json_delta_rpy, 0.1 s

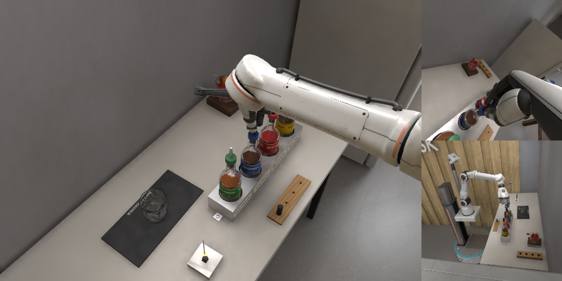R 632 -206 266, -2 -6 -100, 37 -93 5, 5, tips 21 53 177, 33 79 178, 9 80 178, -15 61 79, -31 59 72. Base. Camera 318 362 916, 42 -52 -74, -79 -61 -3

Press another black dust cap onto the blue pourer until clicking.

{"arm": {"position": {"x": -0.2, "y": 0.0, "z": -4.1}, "grip": 0.00, "thumb": {"thumb_x": 0.5, "thumb_y": 5.6, "thumb_z": -3.0}, "index": {"index_x": -0.5, "index_y": -2.5, "index_z": -1.5}, "middle": {"middle_x": -0.4, "middle_y": -3.0, "middle_z": -1.5}}}
